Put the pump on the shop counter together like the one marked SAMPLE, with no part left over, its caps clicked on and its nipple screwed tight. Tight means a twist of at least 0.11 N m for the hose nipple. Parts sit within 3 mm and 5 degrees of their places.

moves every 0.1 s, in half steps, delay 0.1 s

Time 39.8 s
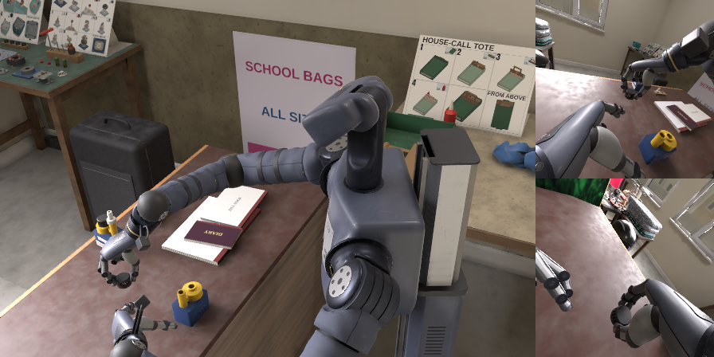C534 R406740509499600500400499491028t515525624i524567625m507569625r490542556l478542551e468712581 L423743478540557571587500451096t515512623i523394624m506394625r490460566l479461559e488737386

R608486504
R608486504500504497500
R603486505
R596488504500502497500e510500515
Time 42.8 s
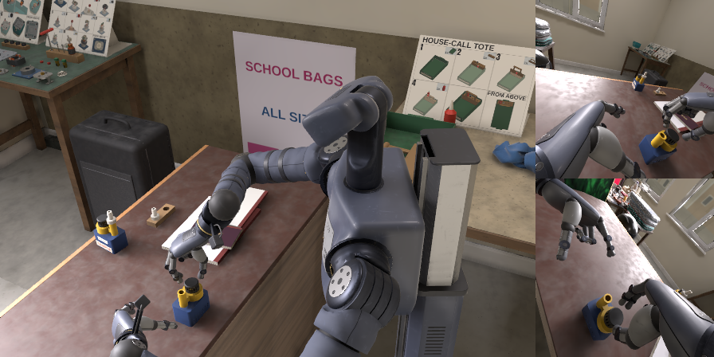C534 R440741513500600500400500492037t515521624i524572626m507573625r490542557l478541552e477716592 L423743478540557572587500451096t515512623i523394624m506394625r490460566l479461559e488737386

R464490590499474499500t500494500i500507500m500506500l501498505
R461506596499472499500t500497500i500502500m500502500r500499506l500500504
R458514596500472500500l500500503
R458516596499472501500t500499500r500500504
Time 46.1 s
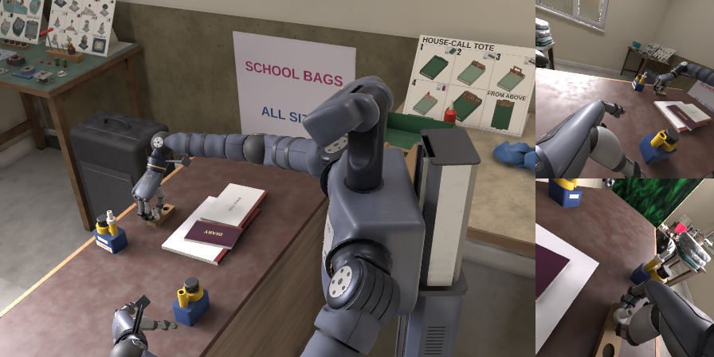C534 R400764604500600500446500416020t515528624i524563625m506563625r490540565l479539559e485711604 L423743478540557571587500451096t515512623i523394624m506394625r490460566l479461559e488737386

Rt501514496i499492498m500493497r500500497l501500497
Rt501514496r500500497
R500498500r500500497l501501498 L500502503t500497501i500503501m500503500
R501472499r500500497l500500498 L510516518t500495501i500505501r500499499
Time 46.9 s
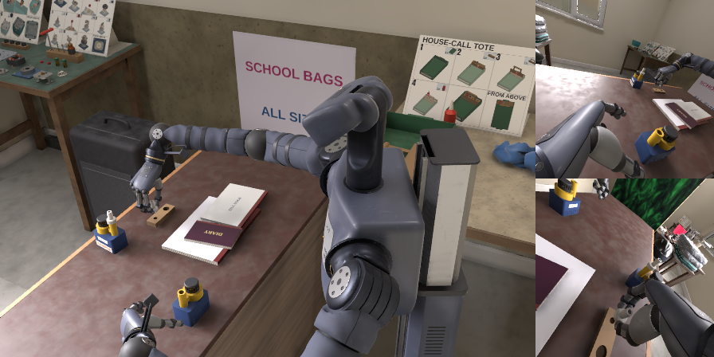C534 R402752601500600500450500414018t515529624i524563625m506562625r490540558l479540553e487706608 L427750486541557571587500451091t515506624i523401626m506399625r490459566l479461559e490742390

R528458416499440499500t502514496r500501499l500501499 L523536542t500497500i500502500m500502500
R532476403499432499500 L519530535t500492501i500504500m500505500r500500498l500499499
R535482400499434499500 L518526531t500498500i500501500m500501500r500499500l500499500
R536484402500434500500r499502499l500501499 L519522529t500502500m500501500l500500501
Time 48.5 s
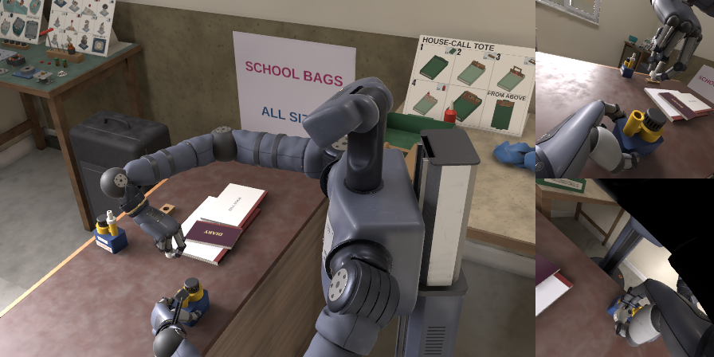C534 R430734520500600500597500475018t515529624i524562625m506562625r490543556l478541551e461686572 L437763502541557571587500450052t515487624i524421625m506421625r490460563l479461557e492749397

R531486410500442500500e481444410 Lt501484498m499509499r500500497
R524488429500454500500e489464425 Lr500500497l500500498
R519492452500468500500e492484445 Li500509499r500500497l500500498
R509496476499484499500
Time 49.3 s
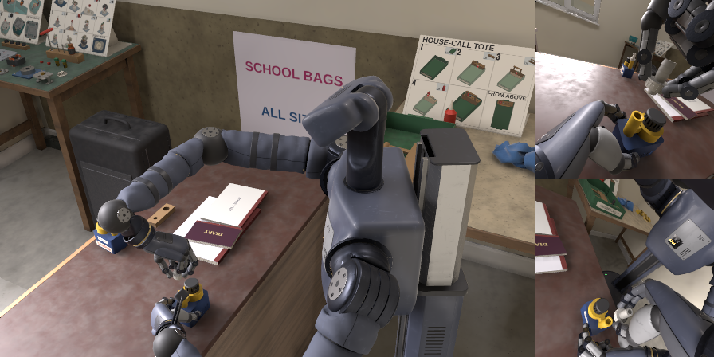C534 R437731501500600500598500518018t515529624i524562625m506562625r490543556l478541551e458678555 L437763502541557571587500450051t515488624i524422625m506421625r491459557l479460552e492749397

hold
hold
R501524499 Lr500498499l500499500
R500548497
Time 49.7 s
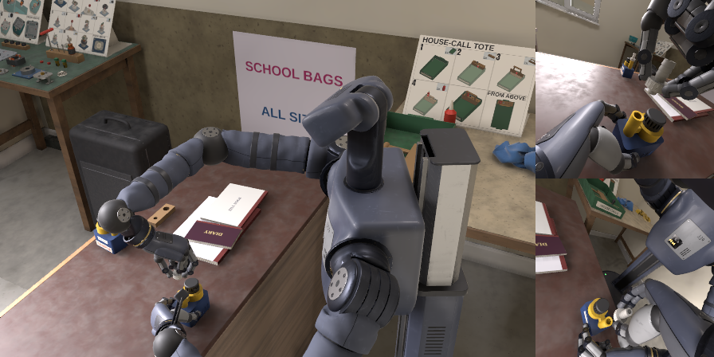C534 R437732501500600500598500518018t516529624i524563625m506562625r490543556l478541551e458679555 L437763502541557571587500450051t515487624i524421625m506421625r490459556l478459551e492749397

R500550497
R501536499
R501526499e499508496
R500520500
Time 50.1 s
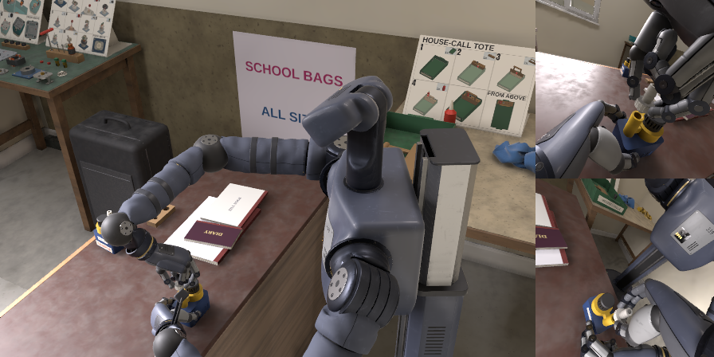C534 R437741501500600500598500518018t516529624i524563625m506562625r490543556l478541551e457684555 L437763502541557571587500450051t515488624i524422625m506421625r490457556l478458551e492749397

R500510500
R501504501
hold
hold
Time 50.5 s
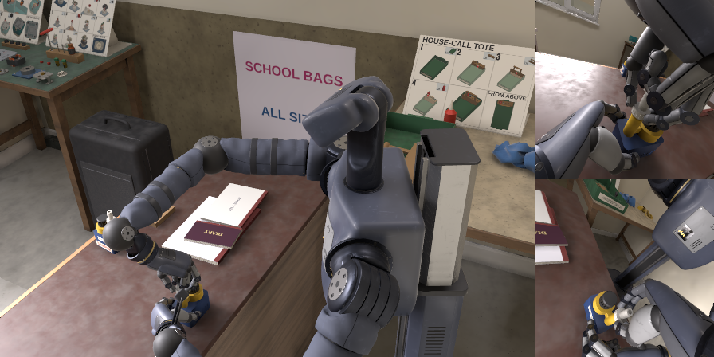C534 R437743501500600500598500518018t516529624i524562625m506562625r490543556l478541551e457684555 L437763502541557571587500450051t515488624i524422625m506421625r490457556l478458551e492749397

R499502501501526501500
R499502501501556501500
R500502503500582500500e510504562
R500502503499600501500
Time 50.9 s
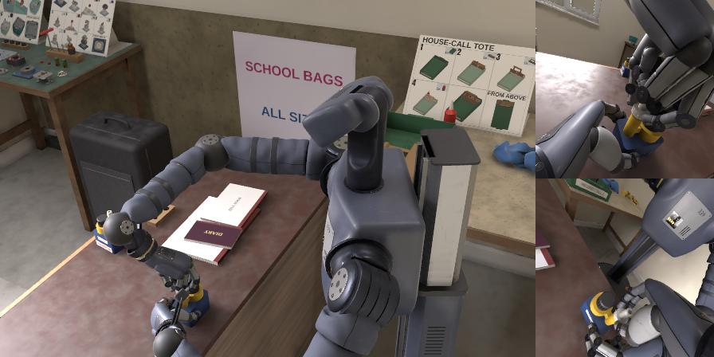C534 R437743501500600501599501483018t516529624i524562625m506562625r490543556l478541551e458685562 L437763502541557571587500450051t515488624i524422625m506421625r490457556l478458551e492749397

R500502503499608501500e526498597
R500502503497608500500e534492600
R500502503499608499500
R501502501499610499500e544472587
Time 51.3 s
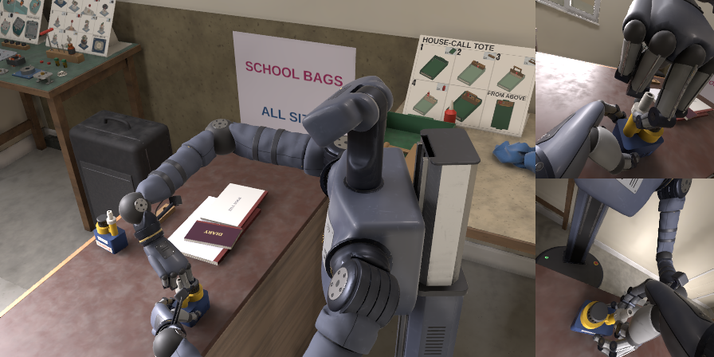C534 R437743501500600501558501419018t515529624i524562625m506562625r490543556l478541551e465684581 L437763502541557571587500450051t515487624i524421625m506421625r490457556l478458551e492749397

R501502501499606501500
R501502501499600501500
R501502501497584500500e530440529
R501502501497568500500e521422501
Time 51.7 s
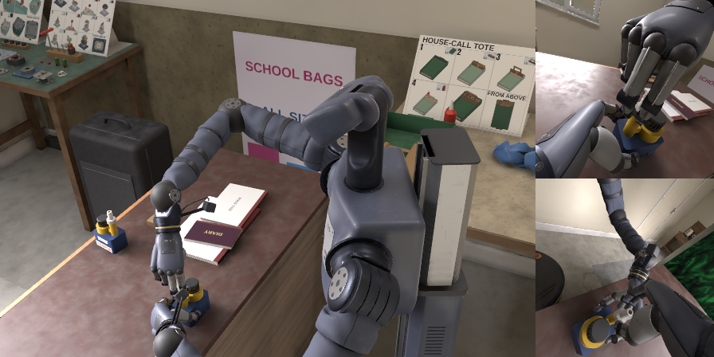C534 R437743501500600500492500400018t515529624i524562625m506562625r490543556l478541551e472673592 L437763502541557571587500450051t515488624i524422625m506421625r490457556l478458551e492749397

R501502501500560500500
R501502501500556500500 Lt502483498
R501502501500552500500e509416456
R503502500501546499500e505450469
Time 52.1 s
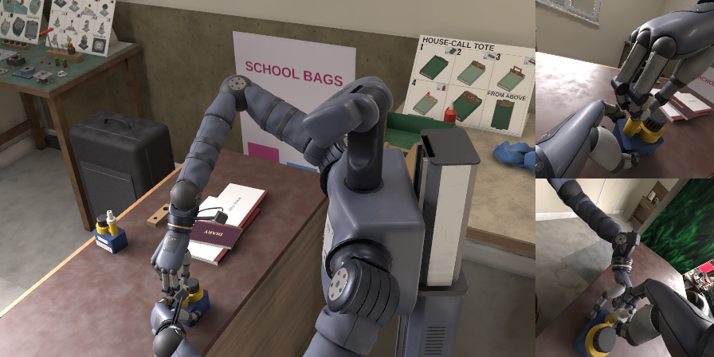C534 R437743501500600500452500412018t515529624i524562625m506562625r490543556l478541551e475655586 L437763502541557571587500450051t515487624i524421625m506421625r490457556l478458551e492749397

R503504500501544499500e499498496
R501504501500546500500e492536517
R501504501500552500500e486556523
R500502500500572500500
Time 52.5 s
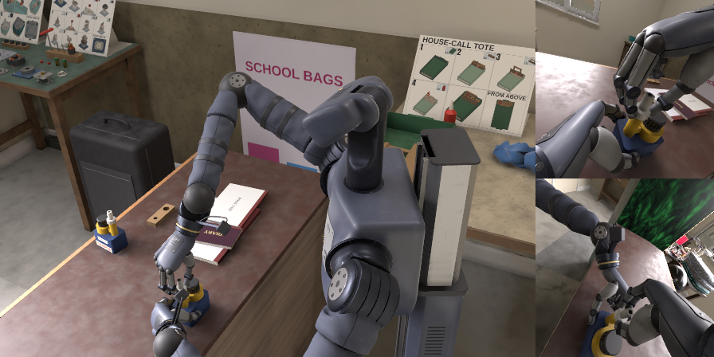C534 R437743501500600500426500433018t515530624i524562625m506562625r490543556l478541551e474659587 L437763502541557571587500450051t515488624i524422625m506422625r490457556l478458551e492749397

R500502500500592500500
R500502500500604500500
R500502500501608501500t502514496i498492497m500494498e457506415
R501502499503608500500
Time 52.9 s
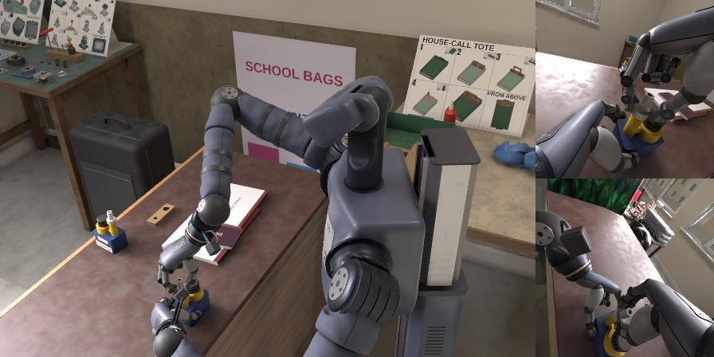C534 R437743501500600499400500498018t515529624i524562625m506562625r490543556l478541551e467663577 L437763502541557571587500450051t515488624i524422625m506421625r490457556l478458551e492749397

R501502499501604499500e467506404
R501502499501588499500
R501502499503566500500t502511498i499494499m500495499
R501502501501538499500t501504500i500498500m500498500
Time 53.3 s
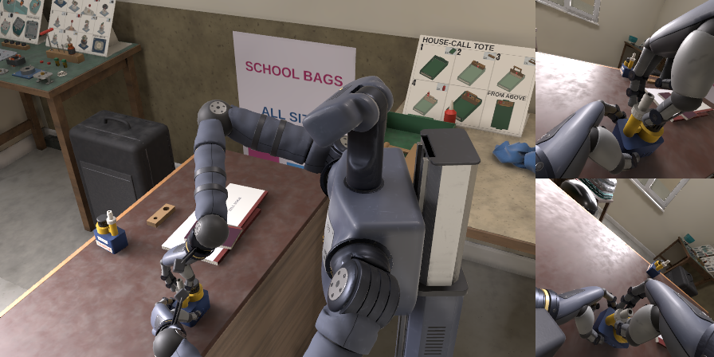C534 R437743501499600500418499557018t514529624i524562625m507563625r490543556l478541551e462665561 L437763502541557571587500450051t515488624i524422625m506421625r490457556l478458551e492749397

R501502499501512499500t500499500i500501500m500501500
R501502499501478499500t501498500i500502500m500502500 L500500500
R500502500501446499500t501497499i500504499m500503499
R501502501500418497500t500496500i500504500m500504500e520488569
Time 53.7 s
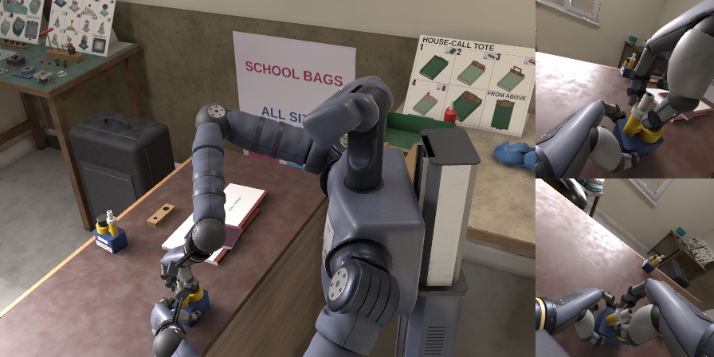C534 R437744501499600500411499546023t515527624i524565625m506565625r490543556l478541551e462665563 L437763502541557571587500450051t516488624i524422625m506421625r490457556l478458551e492749397

R503500503499402499500t500495500i500506500m500506500r500498504l500499504
R503500503499394499500t500497500r500499504l500499503e537494597
R501500501500392500500t500499500r500498507l501498506
R499498501500396500500l501500503e540498577
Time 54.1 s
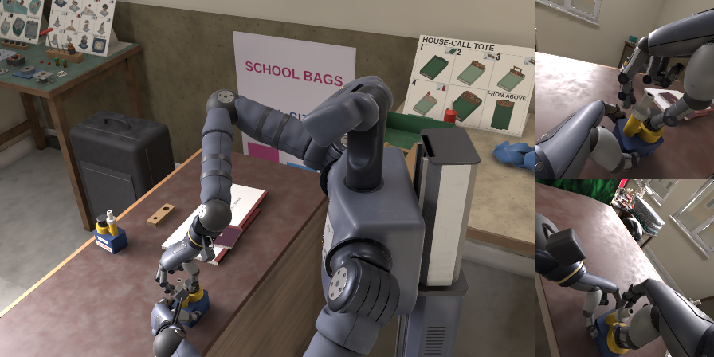C534 R437744501500600501404500473033t515523624i524570625m507571625r490541561l478540555e469664581 L437763502541557571587500450051t516488624i524422625m506421625r490457556l478458551e492749397

R500498503499402499500r500500503l500500503e536484552
R499498501497418500500i500501500r500500502l500500502e527470524
R499498499497436500500r500500502
R499496499499448499500
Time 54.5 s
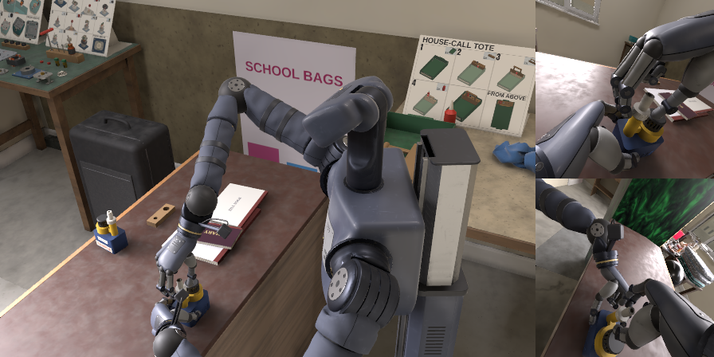C534 R437744501500600501436501423033t515523624i524571625m507571625r490540565l478540558e474659588 L437763502541557571587500450051t516488624i524422625m506421625r490457556l478458551e492749397

R497498500500452500500r500500501l501500501e500518514
R497498500499448501500
R499502501500444500500
R499500501500440500500
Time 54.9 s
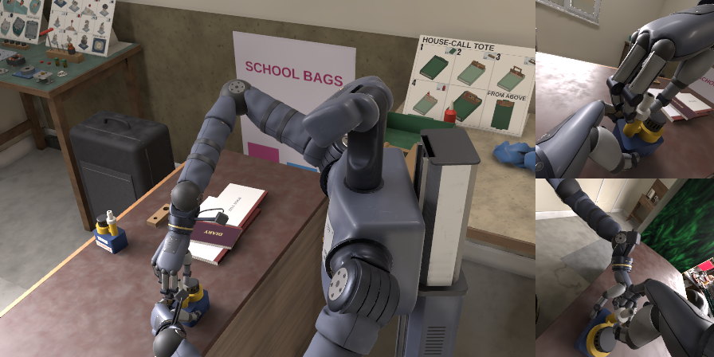C534 R437744501500600501469501405033t515523624i524571625m507571625r490541566l479540559e474666591 L437763502541557571587500450051t516488624i524422625m506422625r490457556l478458551e492749397

R500500500499438499500
R500500500499424499500
R500500500500408500500e468560464
R500500500500398500500
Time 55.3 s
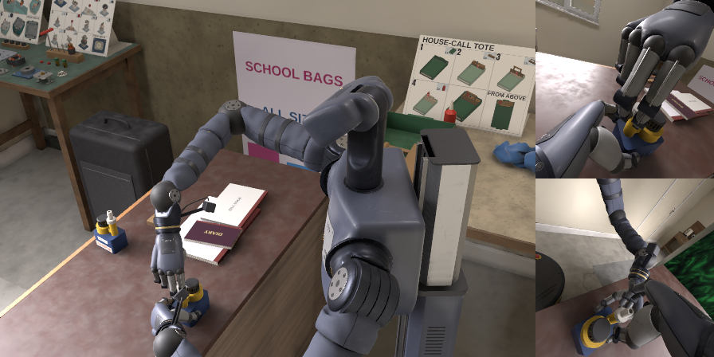C534 R437744501500600501523501403033t515523624i524571625m507571625r490541566l479540559e469681589 L437763502541557571587500450051t516488624i524422625m506422625r490457556l478458551e492749397

R500500497500394500500e459526424
R500502497500390500500
R499500499500390500500e464506405
R500500500501392501500
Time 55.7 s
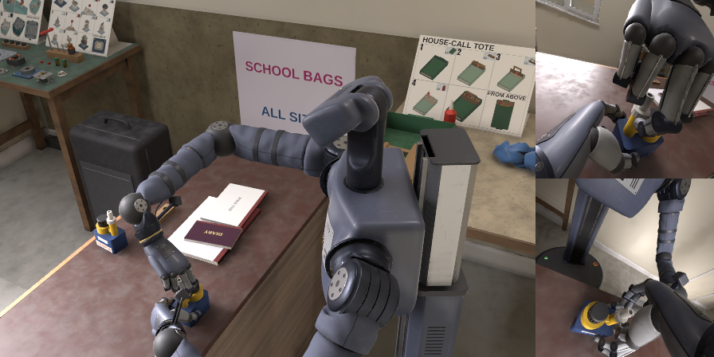C534 R437744501500600499585499448033t515523624i524571625m507571625r490541566l479540559e461686572 L437763502541557571587500450051t516488624i524422625m506422625r490457556l478458551e492749397

R500500500503392503500m500499500
R500500500504408501500t500509500i500491500m500490500e486494422
R499500499503432500500t500511500i500489500m500488500
R497500500501460501500t500507500i500492500m500496500
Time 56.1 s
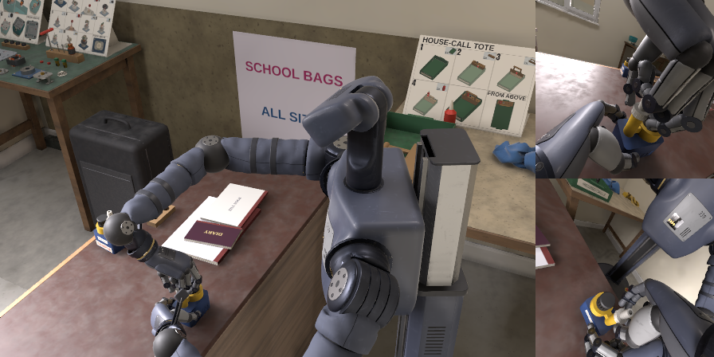C534 R437743501501600499599500511021t515528624i524564625m507564626r490541566l479540559e457686556 L437763502541557571587500450051t516488624i524422625m506422625r490457556l478458551e492749397

R500502500501484501500t500502499i499502500m500501499
R499502501501496501500t500508497i499500499m499499498r500500497l500500498
Rt501513496i499497498m499495497
R501500501r500500497l501500497
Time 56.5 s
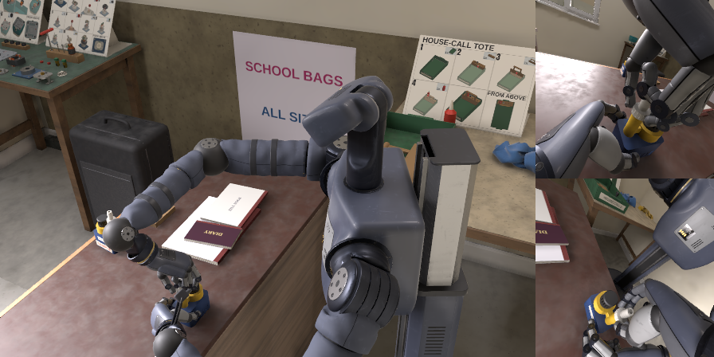C534 R436744501500600500598500518020t515530624i523565625m506564624r490541563l479540558e457686555 L437763502541557571587500450051t516488624i524422625m506422625r490457556l478458551e492749397

R501500501501520501500t501513497i499493499m500493498r500500497
R501500501501546501500i499494499l501501498e505496532
R501500501500574500500m500493498r500500497l500500498
R500500500500594500500l500500498
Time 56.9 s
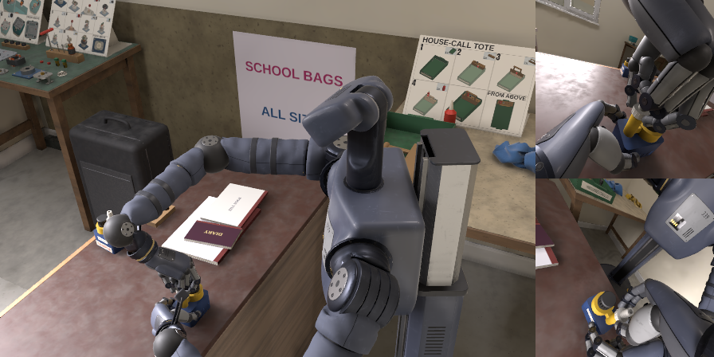C534 R437744501499600501599501488019t515530624i523564625m506563625r490540560l479540555e458686561 L437763502541557571587500450051t516488624i524422625m506422625r490457556l478458551e492749397

R500500500499606501500r500501497l500500498e523502592
R501500501499608501500
R501500501497608500500r500501498l500501498e539488598
R499500501497608500500
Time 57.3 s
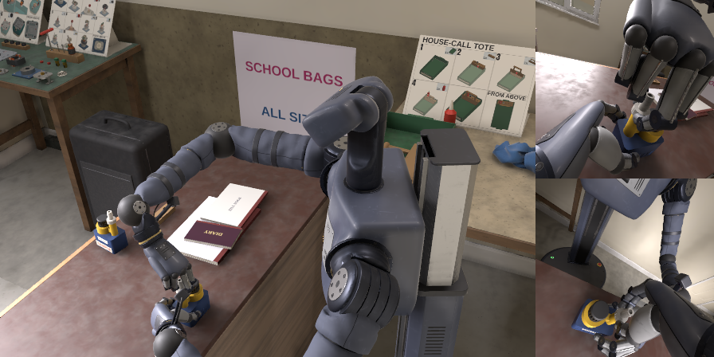C534 R437744501500600501563501422019t515530624i523564625m506563625r490541558l479540552e464685580 L437763502541557571587500450051t516488624i524422625m506422625r490457556l478458551e492749397

R501500501499606501500e542462574
R501500501499602501500t501513496r500501499l500501499
R500500500499590501500e532434533
R500500500499572501500e521426509
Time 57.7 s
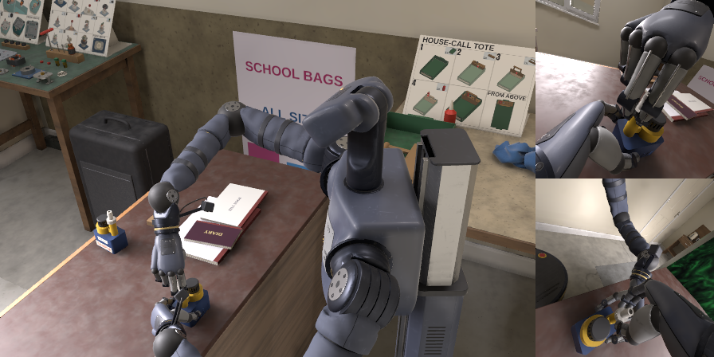C534 R437744501500600501495501400019t515530624i523564625m506563625r490542556l478542551e472675592 L437763502541557571587500450051t516488624i524422625m506422625r490457556l478458551e492749397

R500500500499560501500
R500500500500556500500e512416476
R500500500500552500500e509422467
R503500500500550500500e505458480
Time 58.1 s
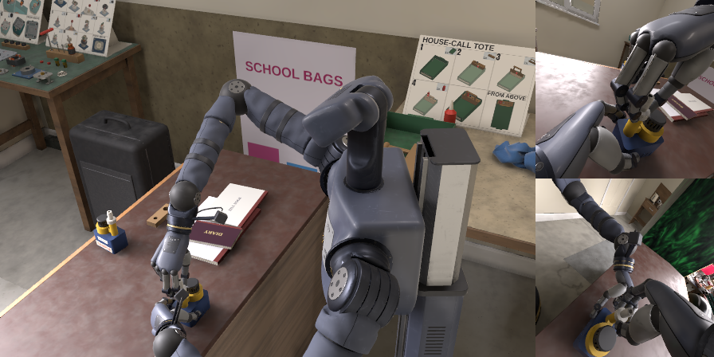C534 R437744501500600501455501411019t514530624i523564625m506563625r490542556l478542551e475659588 L437763502541557571587500450051t516488624i524422625m506421625r490457556l478458551e492749397

R503500500500550500500e499504501
R500502500500550500500e492536511
R500502500500556500500e486560514
R500502500500578500500e476574502
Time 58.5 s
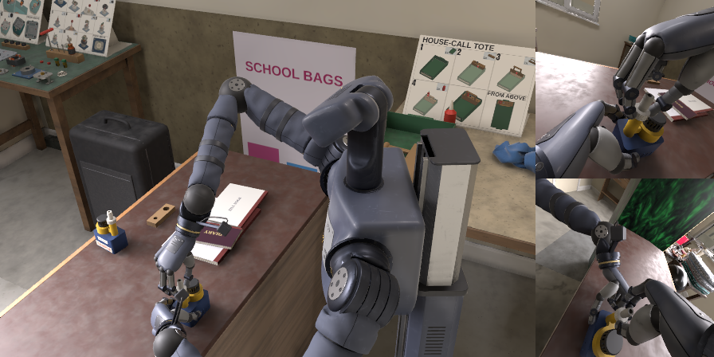C534 R437744501500600501426500433019t514530624i523564625m506564625r490542556l478542551e473664589 L437763502541557571587500450051t516488624i524422625m506422625r490457556l478458551e492749397

R500500500500600500500
R499500499500608500500
R499502499501608501500
R499500499501608501500e459502402
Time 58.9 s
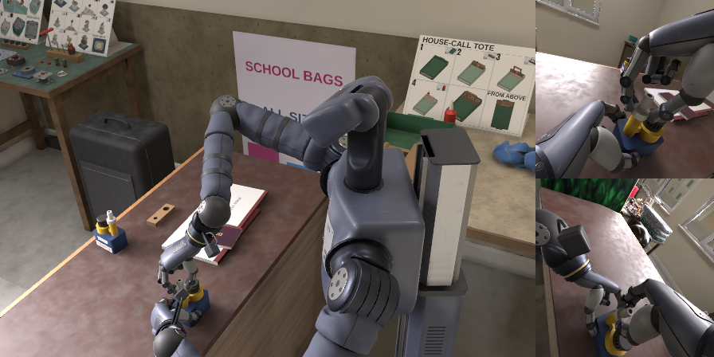C534 R437744501500600499400500501019t514530624i523564625m506563625r490542556l478542551e465671579 L437763502541557571587500450051t516488624i524422625m506421625r490457556l478458551e492749397

R500500500501604499500e467494402
R500500500501586499500
R500500500503560500500t501509498i500496499m500496499
R501500501503532500500t500502500i500499500m500499500
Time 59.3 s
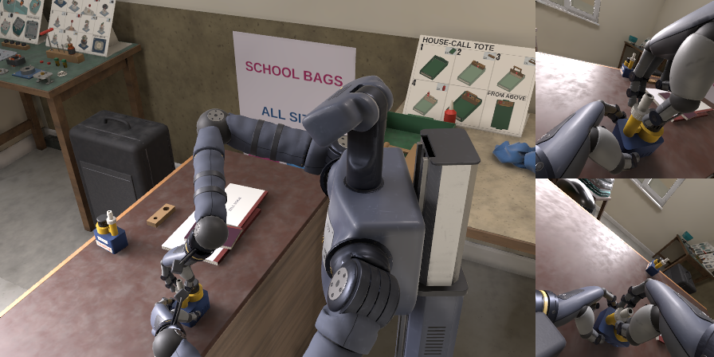C534 R437744501499600500419500558019t513530624i524564625m506563625r490542556l478542551e460672563 L437763502541557571587500450051t516488624i524422625m506421625r490457556l478458551e492749397

R501500501501506499500t500499500i500501500m500501500
R501502501501472499500t501498500i500503500m500502500e506490520
R501502501501440499500t501497500i500504500m500503500
R501500501499414499500t500496500i500505500m500505500r500500501l500500501e525482574
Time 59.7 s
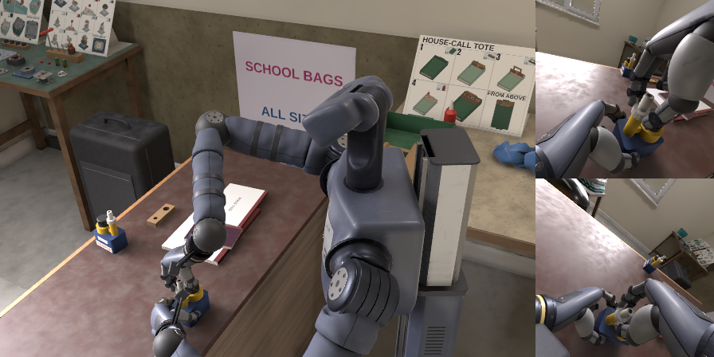C534 R437744501500600501410499544024t514527624i524567625m506566625r490542556l478542551e461671566 L437763502541557571587500450051t516488624i524422625m506421625r490457556l478458551e492749397

R500498503499400499500t501496500m500505500r500500503l500498504
R501498501500392500500t501497500r500499503l500499503
R500500500500392500500i500501500r500498506l501498505e541502587
R500500500499400499500m500501500l500500503
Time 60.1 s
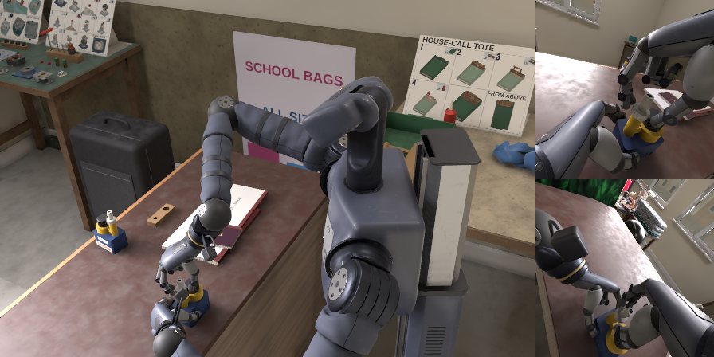C534 R437744501500600501405501470032t515523624i524570625m506570625r490541560l478540555e469669585 L437763502541557571587500450051t516488624i524422625m506422625r490457556l478458551e492749397

R501498501499408499500r500499504l500500503e535478547
R500498503497420500500l500500502
R497498500497432500500r500500502e516476512
R497500500499442499500l501499502
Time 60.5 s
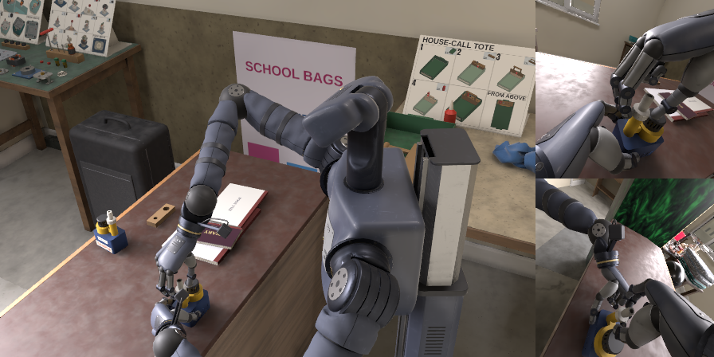C534 R437744501500600501438501421033t515523624i524571625m506571625r490540565l478540558e474665591 L437763502541557571587500450051t516488624i524422625m506422625r490457556l478458551e492749397

R497498500500444500500e500522511
R499498501499440501500r500500501e498560523
R500500500499438499500
R500500500499436499500
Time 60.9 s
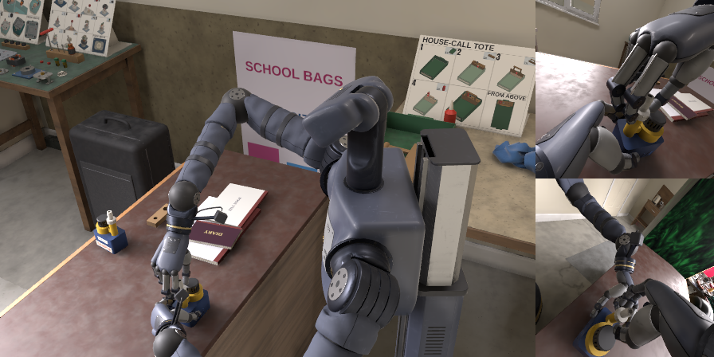C534 R437744501500600501476501403033t515523624i524571625m506571625r490540566l479539560e473674594 L437763502541557571587500450051t516488624i524422625m506422625r490457556l478458551e492749397

R500500497500426500500
R500500500500412500500e473554468
R500500500500402500500
R499500499500396500500e460528429
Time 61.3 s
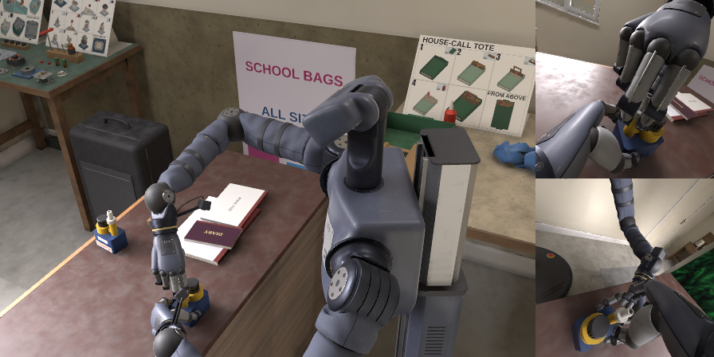C534 R437744501500600501536501407033t515523624i524571625m506571625r490540566l479539560e468685587 L437763502541557571587500450051t516488624i524422625m506422625r490457556l478458551e492748397

R500502497500392500500
R500500497500390500500e463508406
R500500500500390500500
R500500500503392500500e476496404
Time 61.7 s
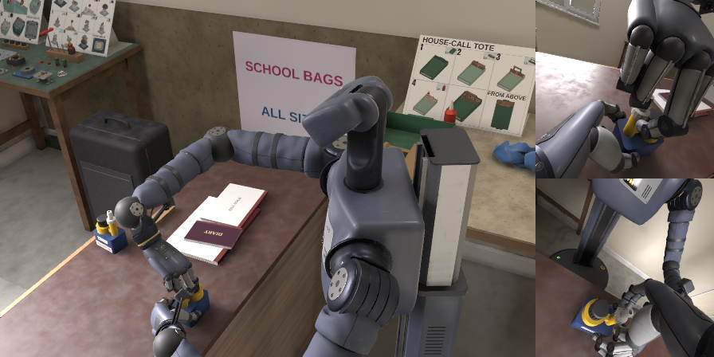C534 R437744501500600499592499461033t515523624i524571625m506571625r490540566l479539560e460688569 L437763502541557571587500450051t516488624i524422625m506422625r490457556l478458551e492749397

R500502500504402501500t500507500i500493500m500493500
R497500500503424503500t500511500i500489500m500489500
R499500501501452501500t500501500i500499500m501500500e494488461
R499500501501478501500t501505499i499500499m500500499r500500499l500500499
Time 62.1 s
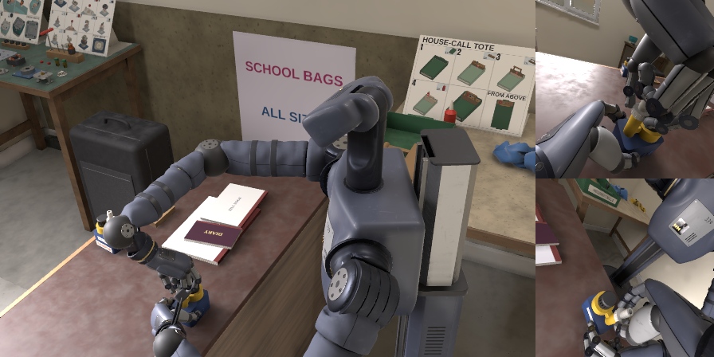C534 R437744501501600499599500515021t515528625i524564626m506564625r490540566l479539560e457687556 L437763502541557571587500450051t516488624i524422625m506422625r490457556l478458551e492749397

Rt501510497i499498499m500498498r500500497l500500497
Rt501515496i499494499m500494498l501500497
Rt501513496r500500497
R501500501501512501500t501513496i499493498m500494498r500500497l501501497
